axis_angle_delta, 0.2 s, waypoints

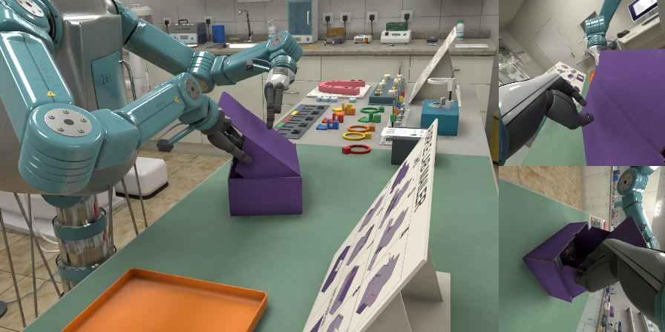R 420 -102 967, 63 0 -78, -1 100 0, 0, tips 12 40 122, 17 53 123, 7 45 63. L 473 5 1015, -16 -34 -93, -3 94 -34, 9, tips 15 -30 124, 16 -65 125, 6 -43 74. Base. Camera 468 -1057 1300, -4 94 -34, 100 3 -5

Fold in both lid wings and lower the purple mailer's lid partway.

right position: 0.1 0.0 -0.1; rotation: -0.03 1.00 0.02 0.3; thumb: 0.2 1.1 -0.4; index: 0.1 -0.8 -0.3; middle: 0.0 0.0 0.0
left rotation: 0.45 0.85 -0.28 0.1; gripper: 0.9; thumb: 0.0 0.0 0.0; index: 0.0 0.0 0.0; middle: 0.0 0.1 -0.1
base: 0.0 0.0 0.0
